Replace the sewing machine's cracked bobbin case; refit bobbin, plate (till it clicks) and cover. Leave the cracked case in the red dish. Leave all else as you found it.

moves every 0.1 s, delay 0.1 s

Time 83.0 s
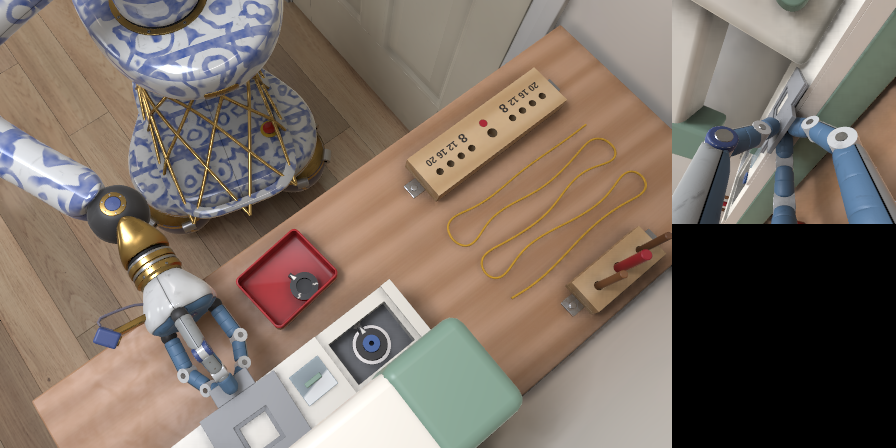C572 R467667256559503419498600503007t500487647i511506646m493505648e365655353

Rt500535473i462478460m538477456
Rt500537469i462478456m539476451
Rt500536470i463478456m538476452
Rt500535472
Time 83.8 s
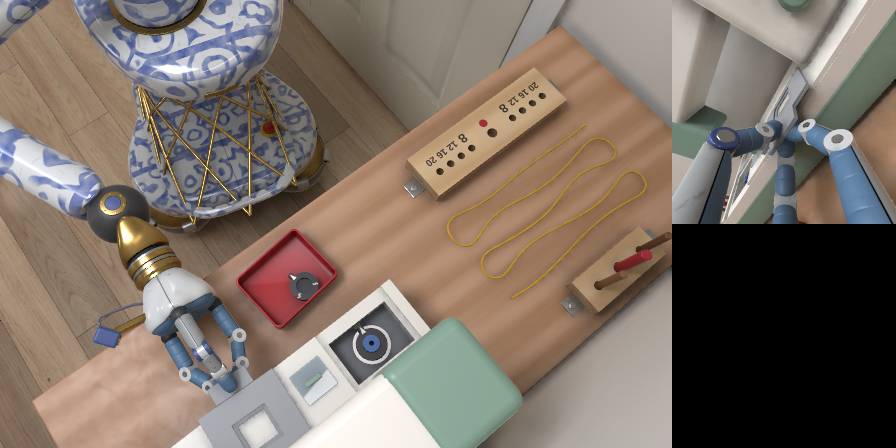C572 R468665257559502419499600501000t500491645i506505644m496505645e365656354

R520488519499499499500e504493494
R533495527e509493488
R539499531499499500500e515498484
R541500533499498500500
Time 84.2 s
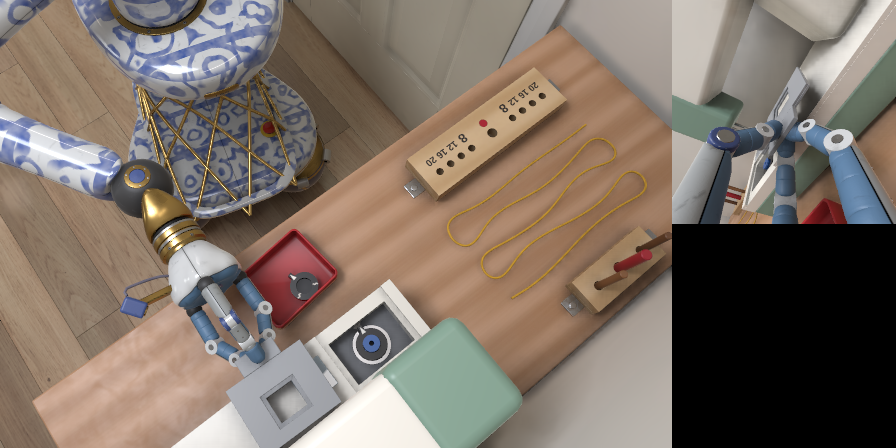C572 R480662268560500420500600500000t500491645i506505644m496505645e369653349

R541500533500498500500
R539501531500498500500
R530506523
R520510515
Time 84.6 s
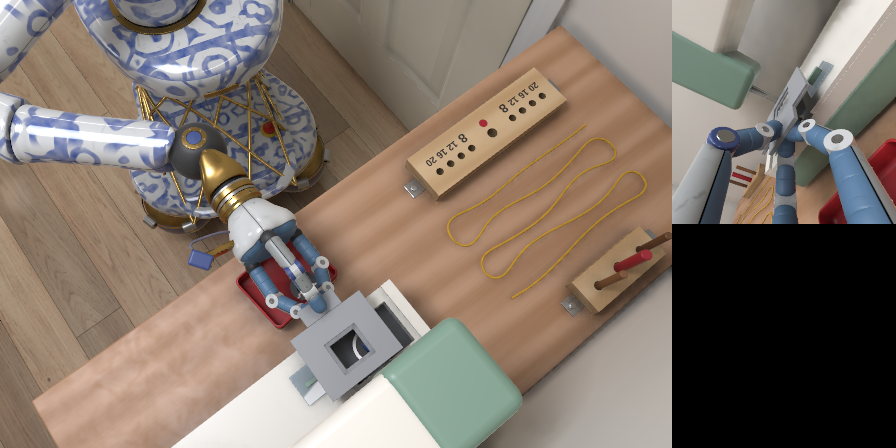C572 R496663280561500421500600500000t500491645i506505644m496505645e378656342

R510507507
hold
R500500500
hold
R500500500
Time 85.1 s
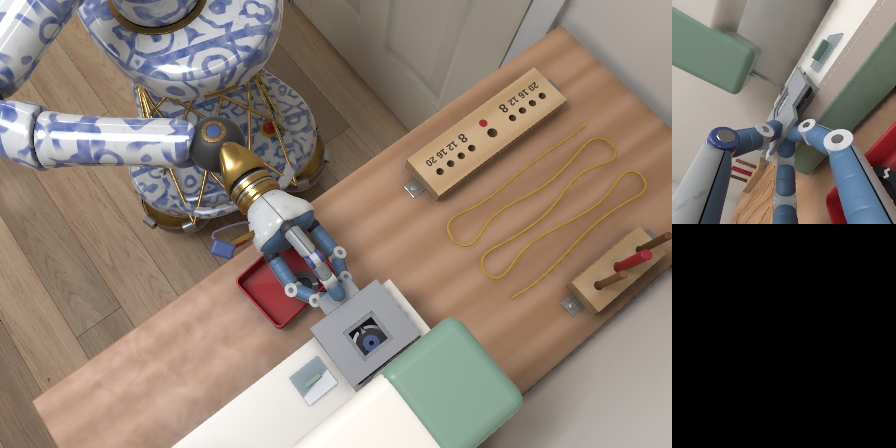C572 R499665282562500421500600500000t500491645i506505644m496505645e380658340

R502502497500499500500
R503504495501499500500
R503504496501499501500
R501502498501500501500
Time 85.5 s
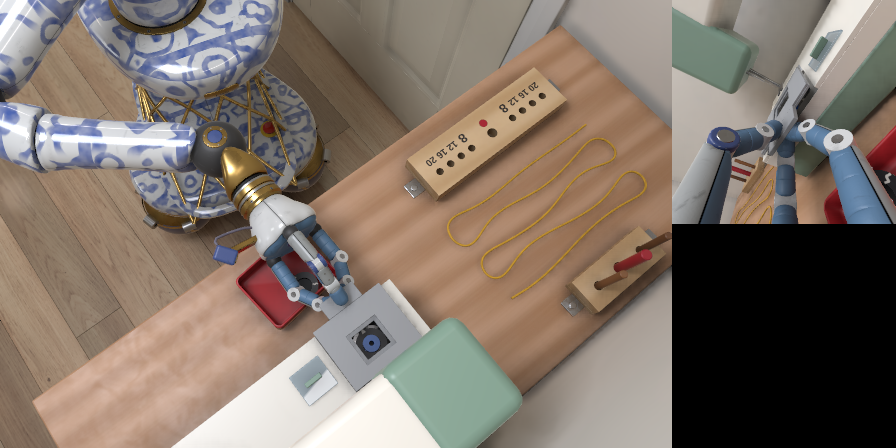C572 R500667281563501422499600501000t500491645i506505644m496505645e381658340

R500501500502500501500
R500501500
R500501500501500501500
R500501500501500502500
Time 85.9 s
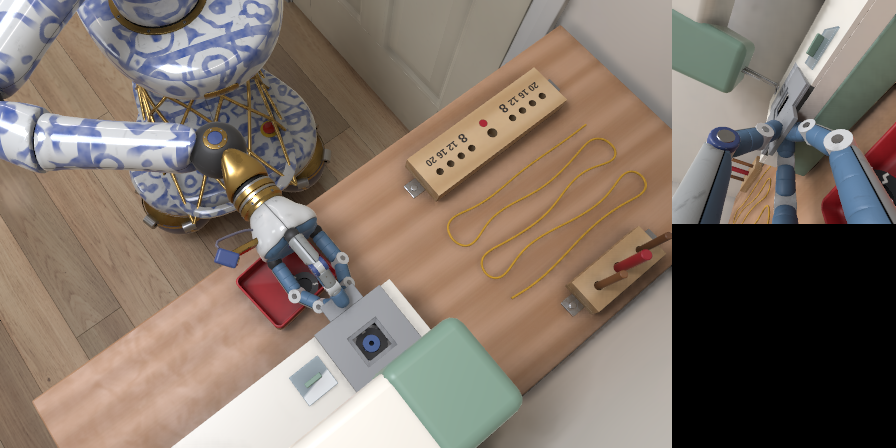C572 R500667280562503422498600503000t500491645i506505644m496505645e381657340

R500501501502500502500
hold
hold
R499500500
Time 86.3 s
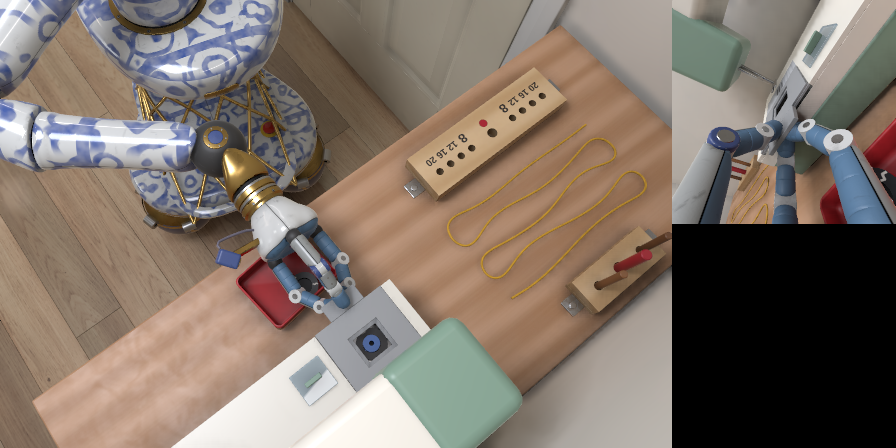C572 R500668280562506422496600505000t500491645i506505644m496505645e381655339

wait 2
Rt500528480i469481470m532479467
Rt500510494i488493492m513492491
Rt500499500i500500501m500500501
Rt500499500i501500500m499500500
Rt500499499i501501499m499501499
Rt500499499i501501499m499501499
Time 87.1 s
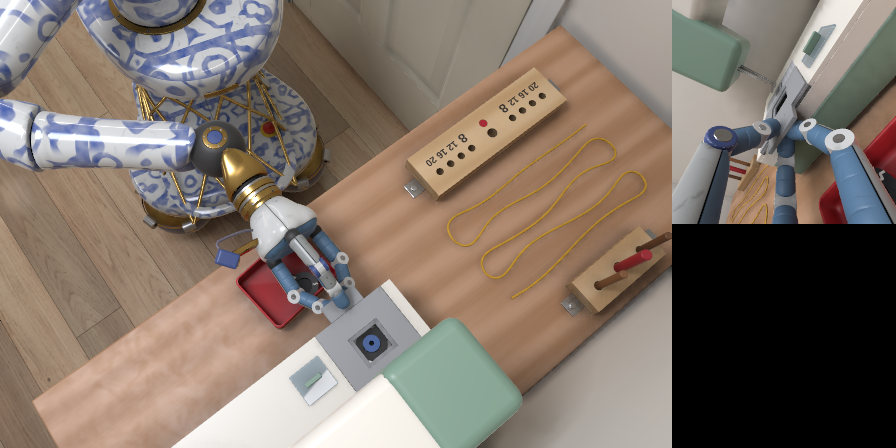C572 R500668280562506422496600505005t500487646i508506645m494506646e381655339

Rt500495500i505502500m494503500
Rt500492500i507503501m491504500
Rt500493501i507503502m491503501
Rt500498501i505502502
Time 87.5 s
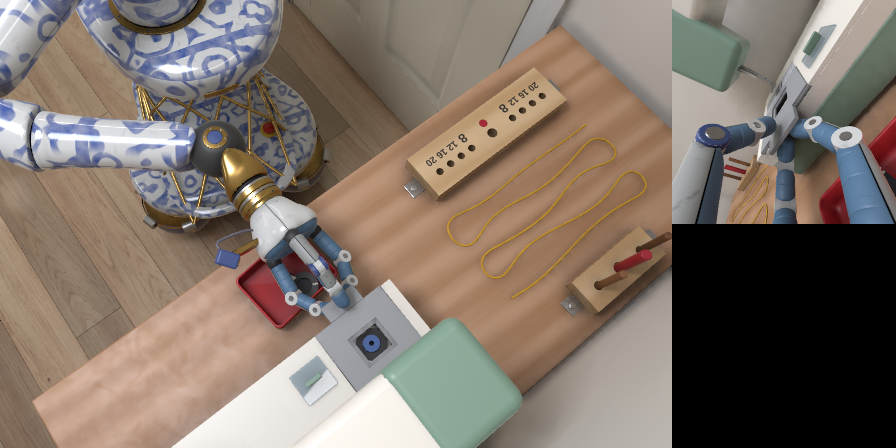C572 R500668280562506422496600505019t500480646i513509645m487509646e381655339

R500500501t500500501i503501501m496501501
R498500503i502500500m498500500
R495500506
R492500509i501500500
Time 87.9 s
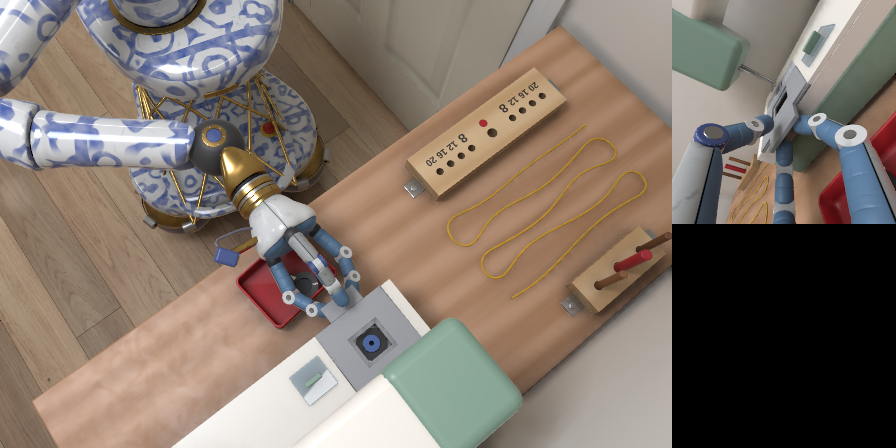C572 R499668281562506422496600505023t500480647i516510646m483510647e381655339

R491499511501500500500t500497500i503502500m497501500
R493497508503500502500t500492500i508505500m492504500
R497494504505500505500t500489500i511506500m490506500
R498491502509501507500t500491500
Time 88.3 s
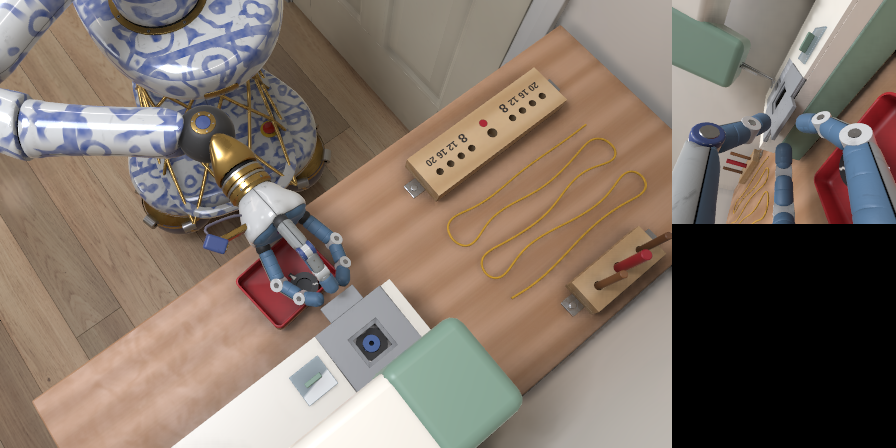C572 R496667285562511422493599509037t500473647i523513646m477513646e377649341

R498489503512501509500m495503500
R502488499513501511500
R507488492513501511500
R513489483513500511500
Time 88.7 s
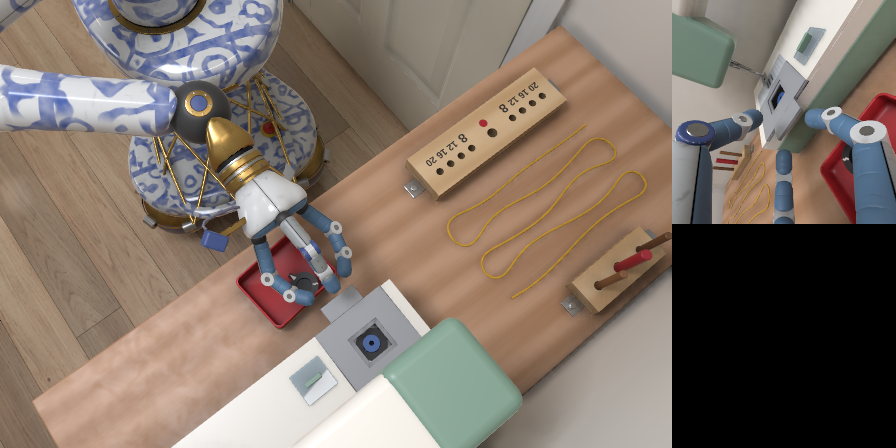C572 R497663284558534426479594527048t500468647i528516646m472516647e382625339

R519490476514500511500
R521491472514501511500
R522492471513501510500i499500500
R518493477511500508500
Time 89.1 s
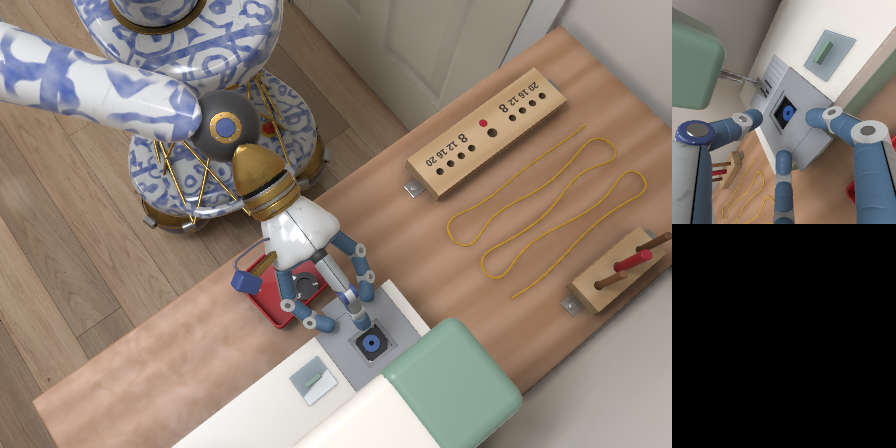C572 R505660273551557435465582544048t500468647i528516646m472516646e400602339

R515498483508500506500
R509505489505500503500
R503510496
R500510499
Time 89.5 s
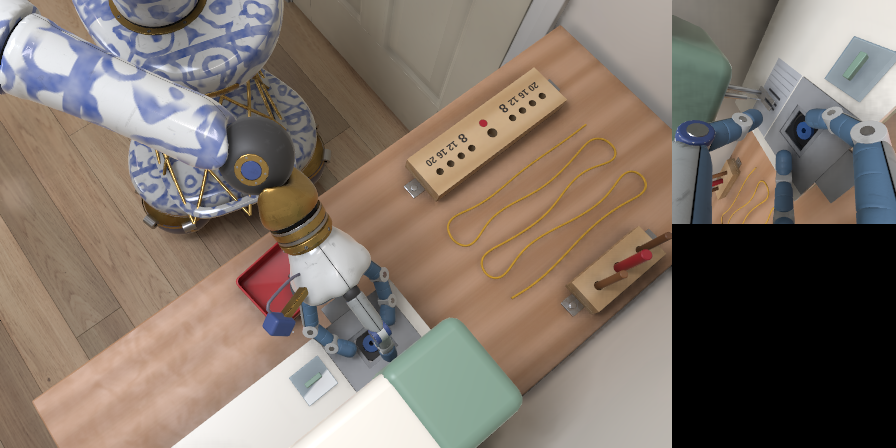C572 R510662268548564440460577551047t500468647i528515646m472515646e409599338

R500509500
R500511499
R500512499i500505502m500504501
R500514498i500506502m499506502
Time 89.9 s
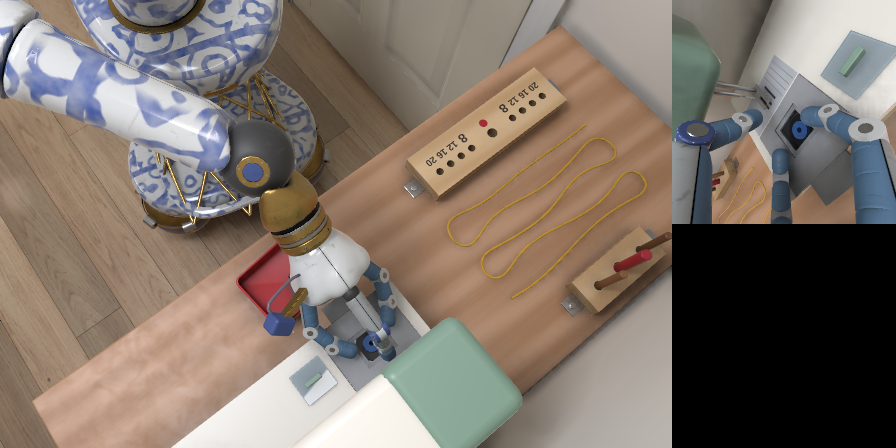C572 R509663269548564440460577550044t500468647i528509645m473509645e409600337

R501516497i501507503m498507503
R501517496i501510503m499511503
R501518496i502513504m498514504
Ri503517504m497518504
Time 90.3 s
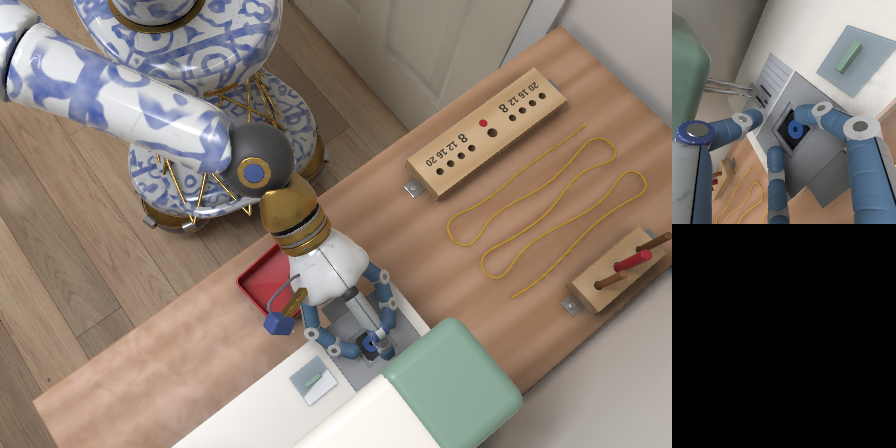C572 R509665269548564440461577550040t500468647i526502644m475503644e409601337

Ri505520505m495522505
R501515496501501501500i506523505m494524505
Ri507525505m493526505
Ri507527505m492528505
R500514497i508529505m491530505
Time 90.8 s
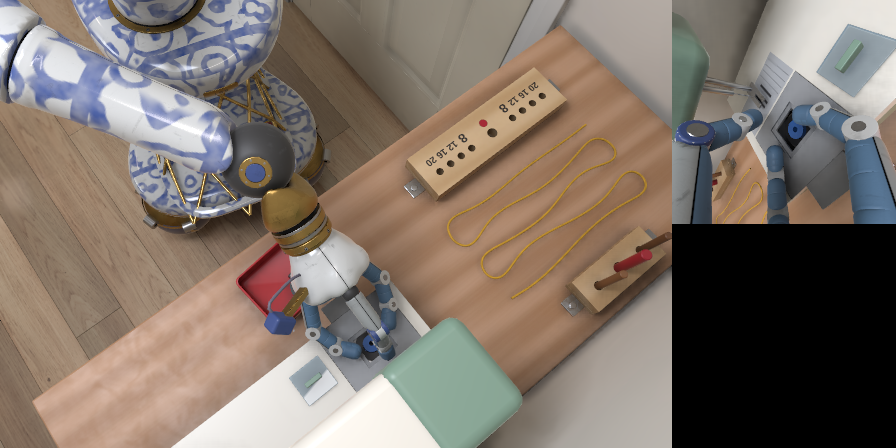C572 R510665269548563439461577550039t500468647i526503644m475504644e409601337

R500510497i509530505m490532505
R500505497i510532505m490533504
R500499498i511531504m489532503
R498494500t500503500i500516503m498515503
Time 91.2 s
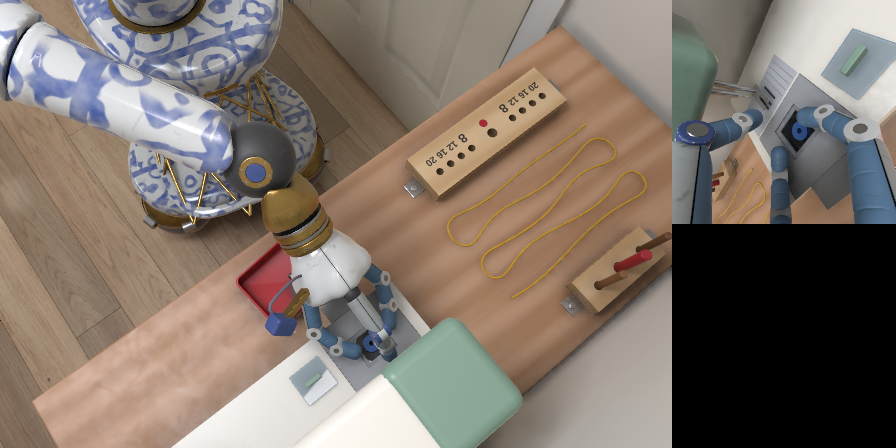C572 R510663268548563439461577550043t500468647i526512646m475512646e410599338

R491493502t500509500i495501500m504500501
R483493502502500501500t500512500i494494499m509491500
R475492500502500501500t500505500i494491499m506491499
R469492497502500502500t500504500i495493499m506493499
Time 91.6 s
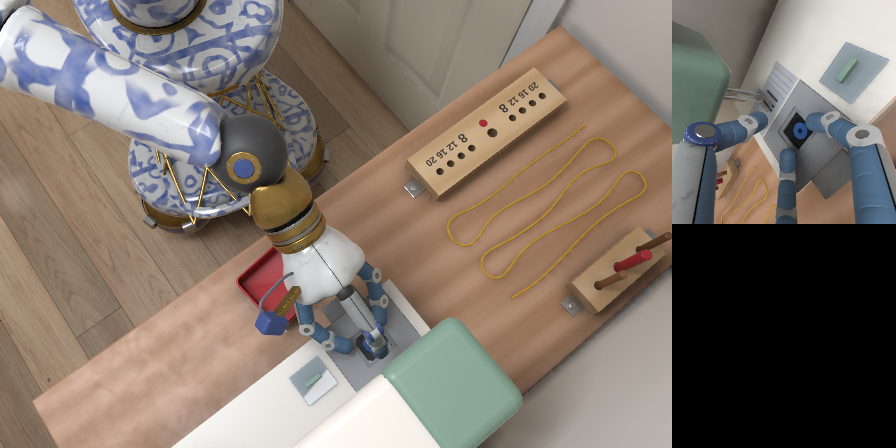C572 R505659269547565440460576551035t500478647i522515647m478515648e405596341

R465497492502500502500t500503499i495496498m505496498e477500509
R466501489502500501500t500512495i487491493m515491492
R472502490502500501500t500503499i496497498m505497498
R480501493t500507497i490494495m510494495
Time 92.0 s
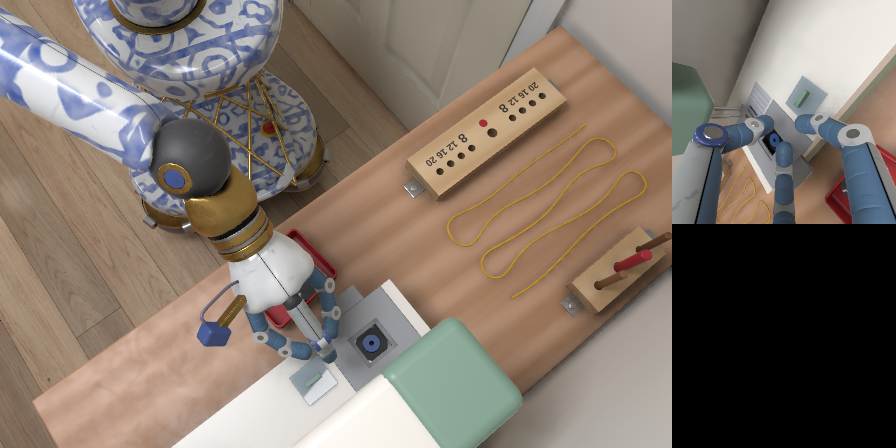C572 R491658265546567442459574553013t500485644i513507644m488507643e396596345

R490501496t500494503i505503504m493504504
R496500498
Ri507504504
hold
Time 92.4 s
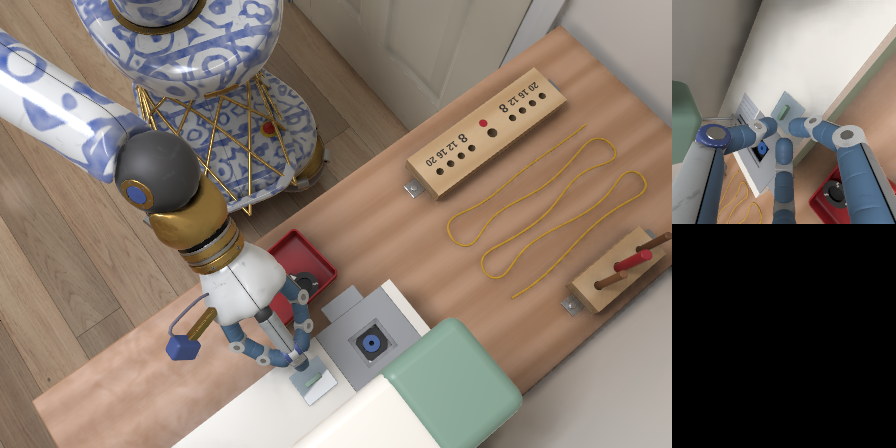C572 R487658264545568442458573554017t500482646i514508646m486508645e395597345

R501500499
R505501495
R509502490
R511503486
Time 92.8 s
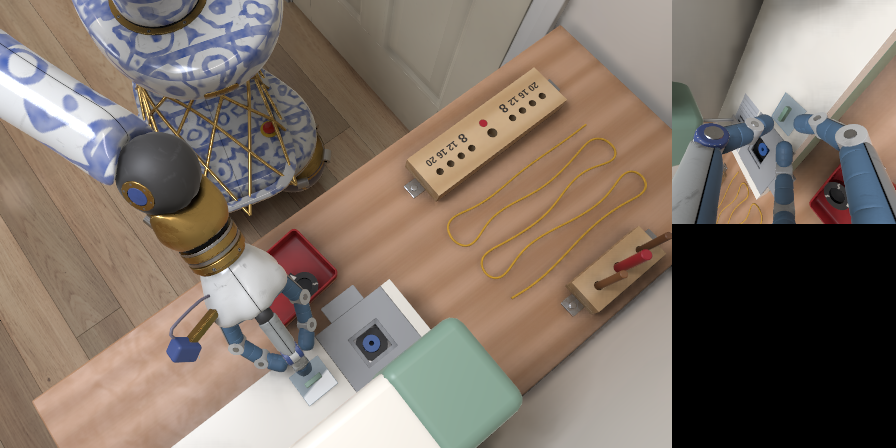C572 R488658262545568442458573554024t500480647i517510647m483510647e397598343

R512503486500499500500
R508505490
R504507495
R501504498
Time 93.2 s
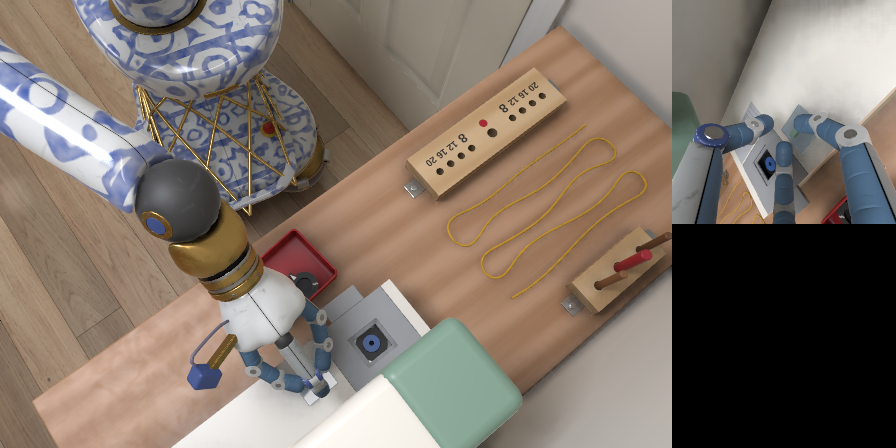C572 R492660257546568443457573554024t500480647i517510647m483510647e400601340

Rt500503500i497499500m502498500
R499501500t500505500i495498500m504497500
Rt500505500i495497500m504497500
Rt500505500i495497500m505498500
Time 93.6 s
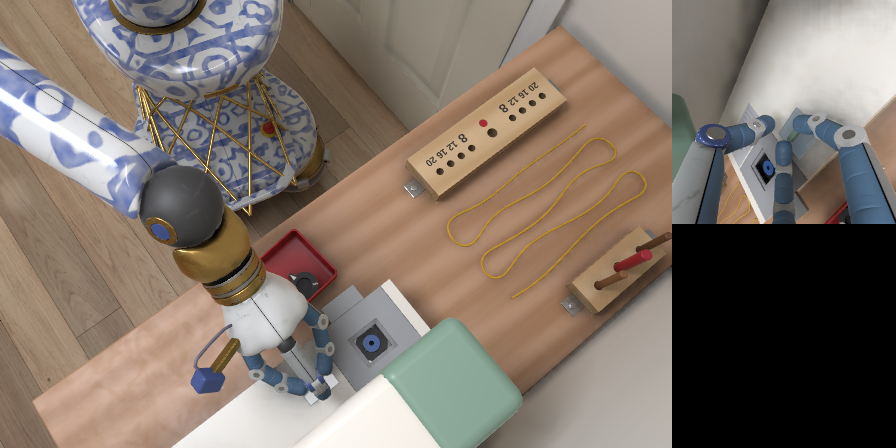C572 R492661257546568443458573553018t500483647i515508647m484508647e400601340

Rt500503499i495498498m505499498
Rt500505498i493497497m507497497
Ri493497496m507497496
hold
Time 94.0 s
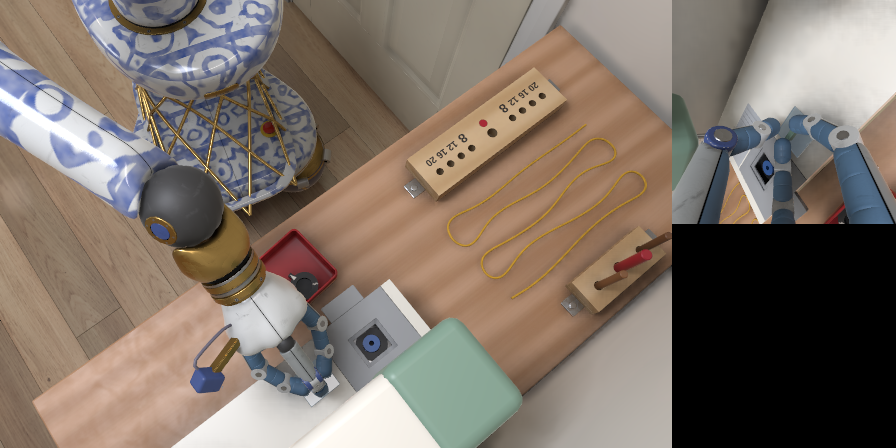C572 R492661257546568443458573553013t500488646i514506647m485507647e400601340

hold
hold
R500498500
R501495501
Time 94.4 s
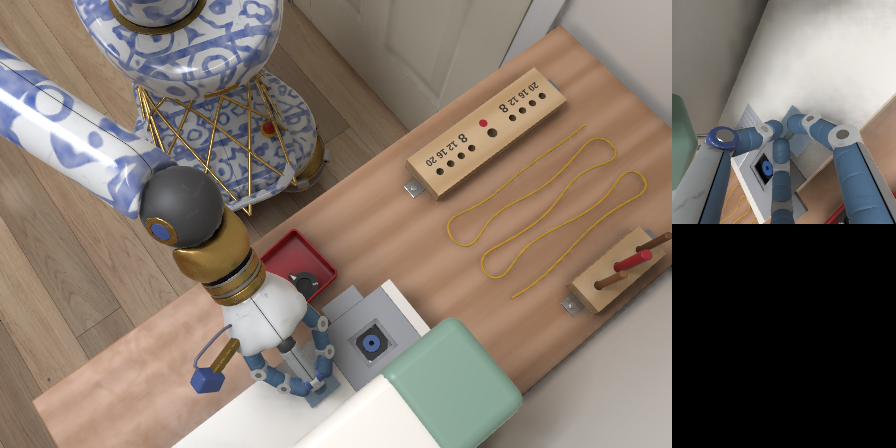C572 R492661257546568443458573553011t500490645i514504647m485505646e400601340

R507492506
R514491511501500501500
R525496519e516491500
R533501525501501501500e522492498
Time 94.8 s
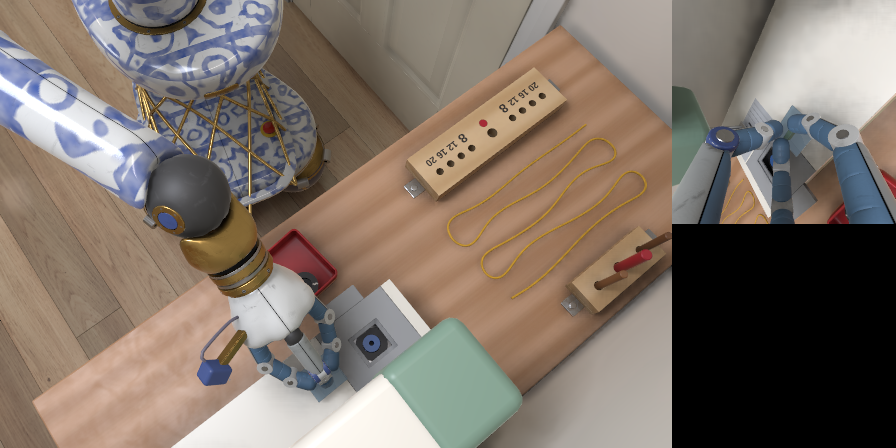C572 R497658260545569443457572554011t500490645i514504647m485505646e404598340

R531503524501501501500
R524502518501500501500
R512501510
R504500503501500500500
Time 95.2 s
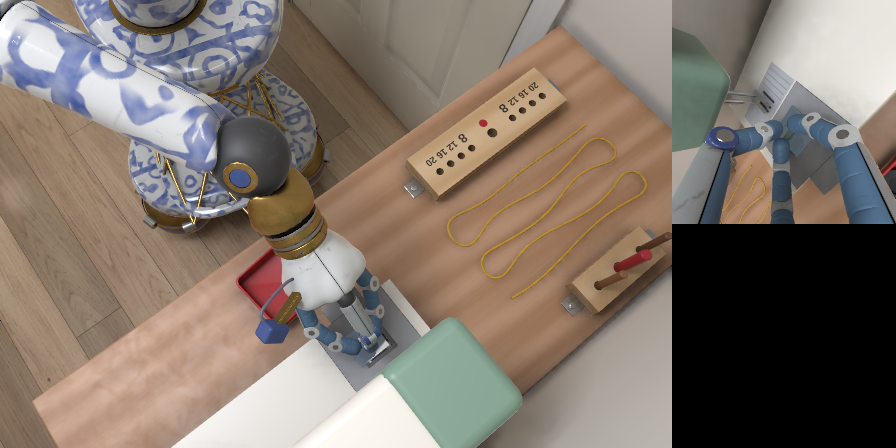C572 R509659269544570444456571555011t500490645i514504647m485505646e411596340

hold
hold
hold
R501501499498500501500
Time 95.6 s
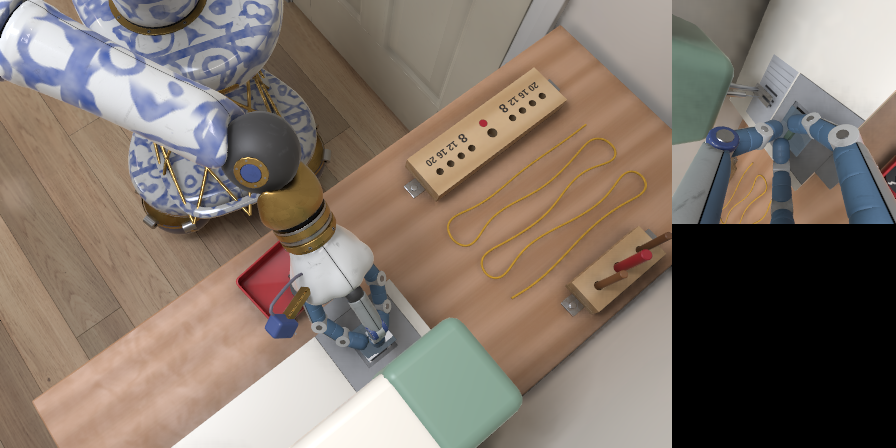C572 R509659269544571444456571556011t500490645i514504647m485505646e411596340

R502503499496501502500
R502504498496501503500
R501503498496501503500
R501504499
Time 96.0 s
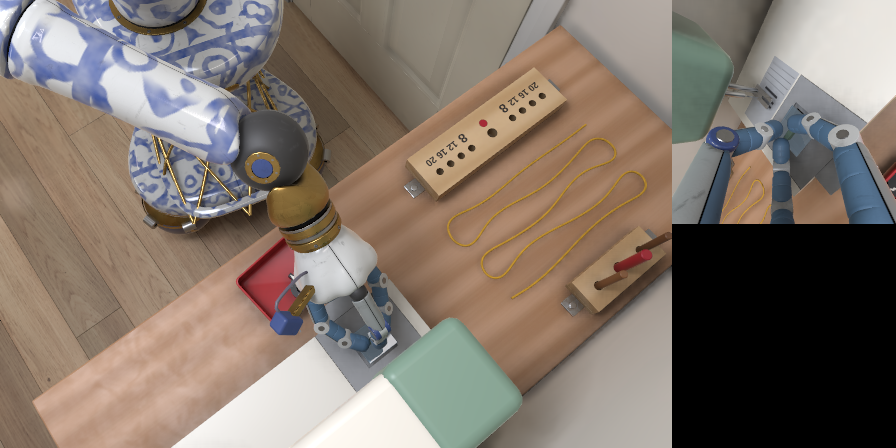C572 R510660269541570441455572553011t500490645i514504647m485505646e414595340

R500505500
R500504500499500500500
R500501501
R500500502
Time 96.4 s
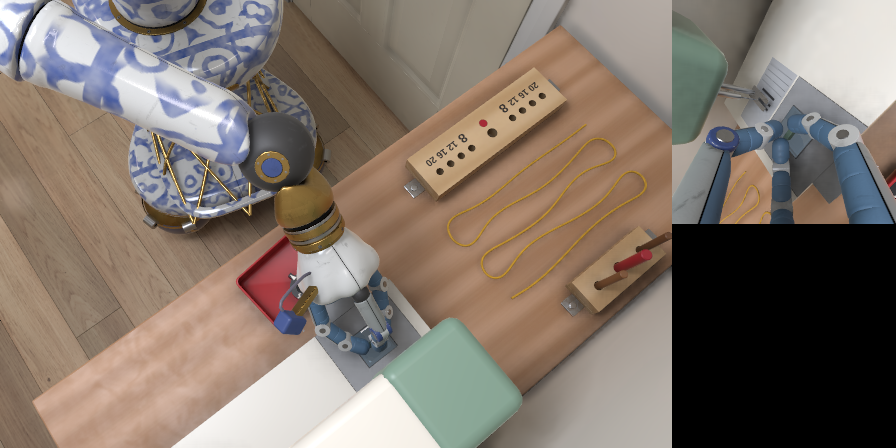C572 R510662268540568439454573551011t500490645i514504647m485505646e415595339

R500500501501500500500m507500498
R500501500503500500500
R500501500505500499500i492500497
R500502499506500499500
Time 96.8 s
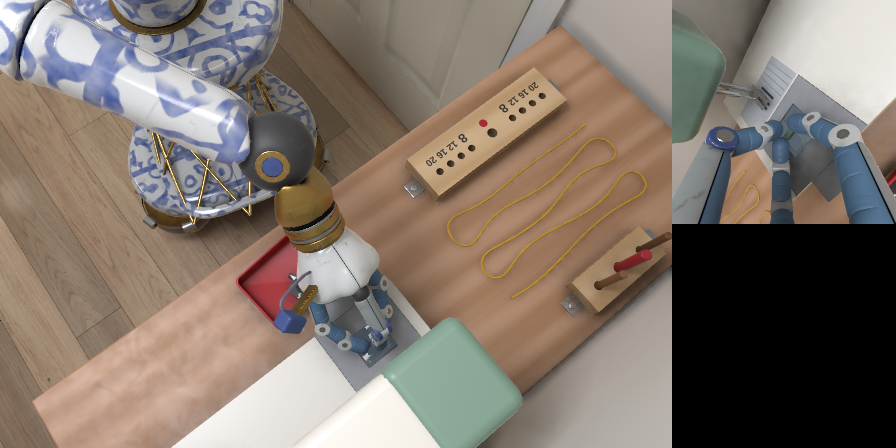C572 R510663269540570441454571553010t500490645i515504647m486504646e415596339

R500502499506500499500i492499497
R500502498t500497501i495501498m504502499
Rt500493501i499504499m499504500
R501501498t500491501i503505500m497506500
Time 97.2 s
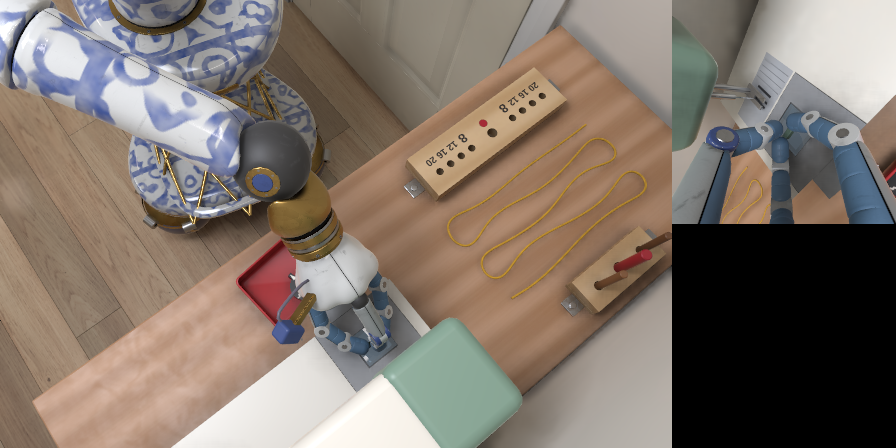C572 R510663268541573445455568558011t500489645i515503646m486504646e414597338

R501500499t500493501i503506501m496506501
R500500499i503507501m496507502
Ri502507501m497505501
Ri501506500m499502500
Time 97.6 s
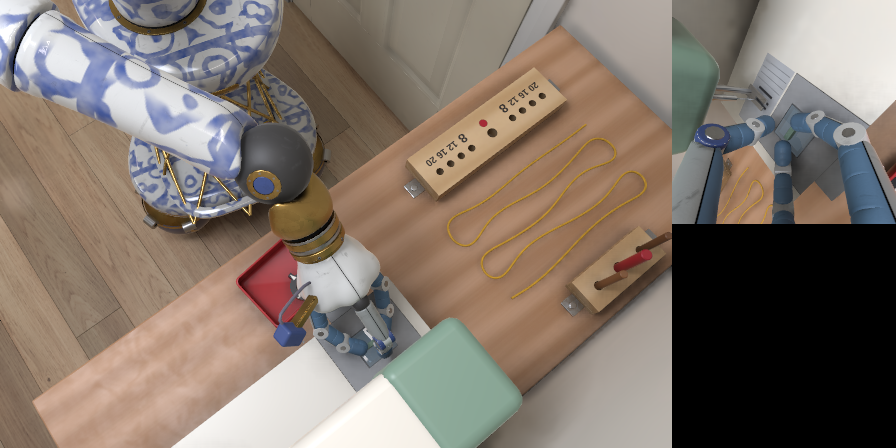C572 R510663268541573445455568558023t500481646i518508646m482510647e415597338

Ri500502500m501500500
Ri499500500m501499500
R500498500
R500496500i499499501
R500494500498500498500i499499500
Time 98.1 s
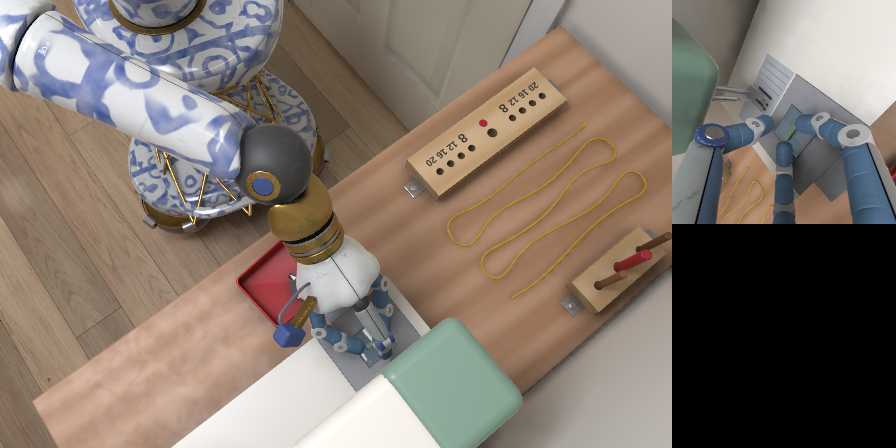C572 R510662268541573445455568558024t500480647i518511646m483510647e414597338

R500494500497501496500i500499500
R500498500497501496500
R500503499498500497500
hold
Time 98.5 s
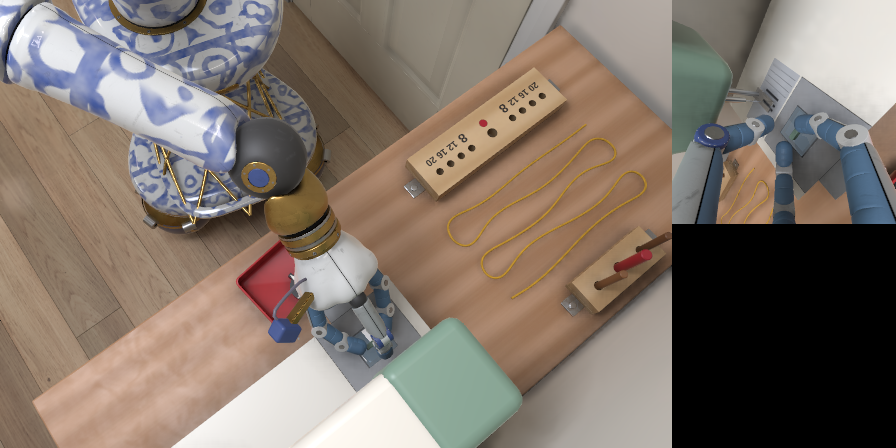C572 R510661268544569442459572555024t500480647i517510647m483510647e413596339

R500501500t500503500i497498500m502499500
R500501501t500505500i495497500m504497500
Rt500505500m504497500
Rt500505500i495497500m504497500
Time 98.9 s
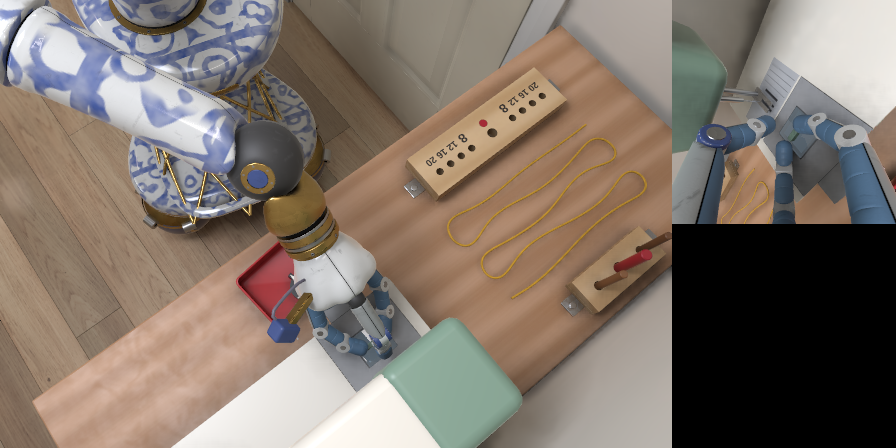C572 R510662268545568442459573555018t500484647i515508647m485509647e413596339

R500500500t500502499i496498498m503499498
Rt500503498i493497497m506497497
Ri493498496
hold
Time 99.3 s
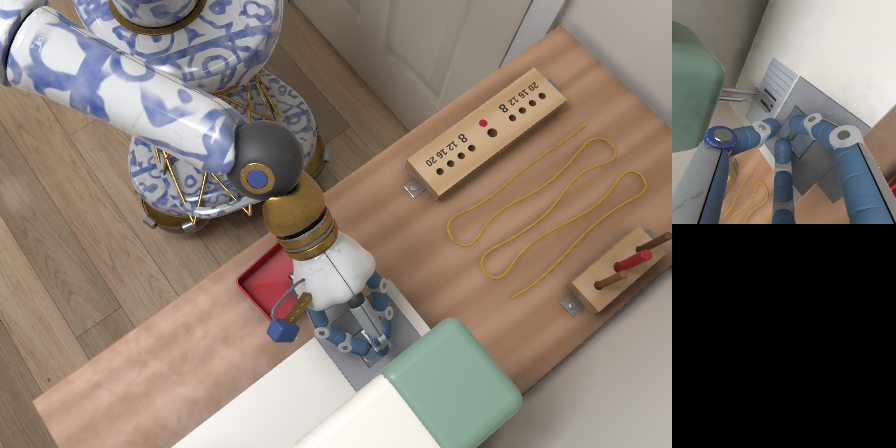C572 R510662268544568442459573555013t500488645i514506647m485507647e413596339

hold
hold
hold
R500499500
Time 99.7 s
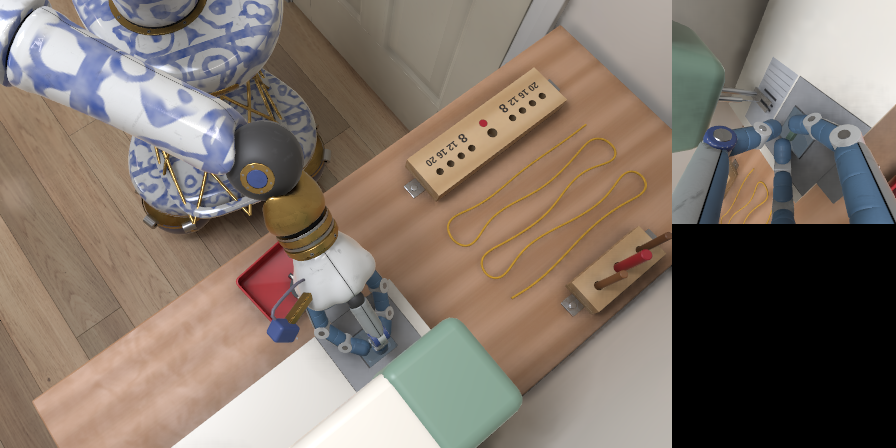C572 R510662268545568442459573555012t500489645i514505646m485507647e413596339

R500497500
R500495500
R500494500
R498495502501499501500
